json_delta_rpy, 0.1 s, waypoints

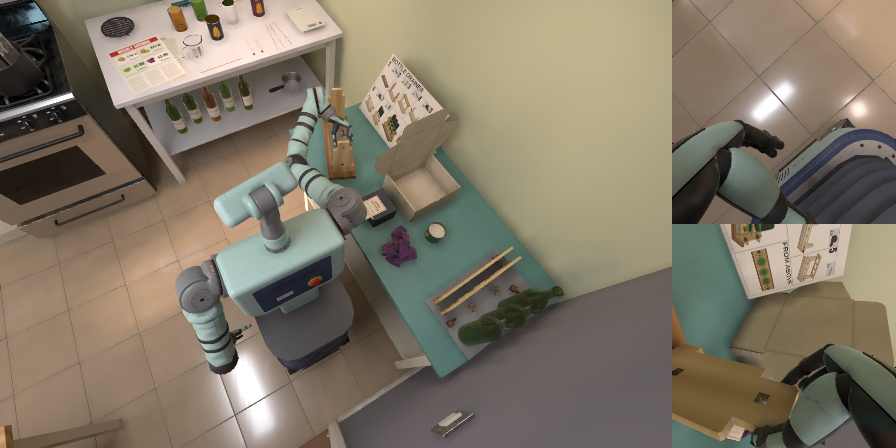R 409 -421 1012, -66 25 -71, -38 -92 3, 30, tips 13 10 104, 13 66 105, 6 38 53. L 33 268 468, 15 -77 -62, -1 -63 78, 81, tips 13 10 103, 18 -89 104, 3 -90 105. Base. Camera -309 46 2036, 36 -24 -90, -47 -88 4

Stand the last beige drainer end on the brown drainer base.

{"right": {"position": {"x": -1.9, "y": -4.7, "z": -6.0}, "rotation": {"roll": 1.2, "pitch": -0.6, "yaw": 0.0}, "grip": 0.19, "thumb": {"thumb_x": 1.1, "thumb_y": 22.2, "thumb_z": -4.1}, "index": {"index_x": 1.9, "index_y": -21.3, "index_z": -4.8}, "middle": {"middle_x": 0.0, "middle_y": 0.0, "middle_z": -0.1}}, "left": {"position": {"x": 0.1, "y": 0.0, "z": -0.1}, "rotation": {"roll": 0.0, "pitch": -0.1, "yaw": 0.0}, "thumb": {"thumb_x": -0.1, "thumb_y": -0.1, "thumb_z": 0.0}, "index": {"index_x": 0.0, "index_y": 0.1, "index_z": 0.0}, "middle": {"middle_x": -0.1, "middle_y": 0.1, "middle_z": 0.0}}, "base": {"forward": 0.0, "left": -0.2, "turn_left": 0.0}}
